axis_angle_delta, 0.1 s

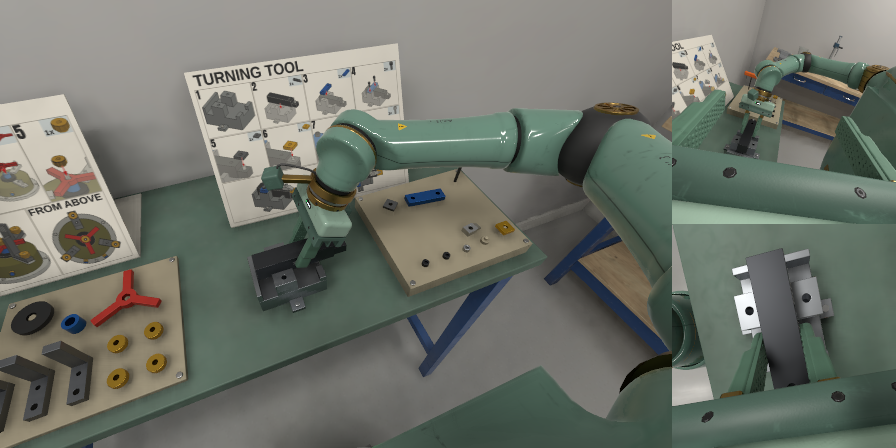R 437 -82 52, 0 43 -90, 100 0 0, 32. L 394 227 354, 5 -100 -7, -99 -5 12, 110. Base. Head -21 50. Camera 129 -28 489, 60 -23 -76, -36 -93 0

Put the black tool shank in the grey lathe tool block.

right position: 0.0 0.0 -0.1; rotation: 0.89 -0.34 -0.31 0.3; gripper: 2.2
left position: 0.0 0.0 0.0
base: 0.0 0.0 0.0
